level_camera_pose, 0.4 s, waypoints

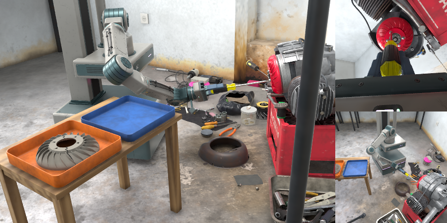R 211 592 1518, 98 -18 -12, 21 75 63, 31. Base. Camera 952, -2 42 91, 100 6 0
R553648630598482488521575563031 B500500500

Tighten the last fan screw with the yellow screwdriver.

R551648629598481489521595525021
